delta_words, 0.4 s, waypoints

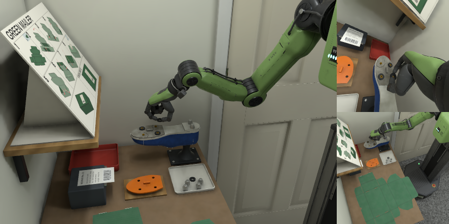R -33 534 949, 2 100 6, -95 0 31, 7, tips 18 30 107, 18 61 108, 6 44 65, -10 41 57. Base. Camera 1494, 0 46 89, 100 0 0

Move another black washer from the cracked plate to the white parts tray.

R right 45 down 10 near 68 tipnear 1 ccw 16 close 7t500506497i501492496m500501498r500502498 B500500500
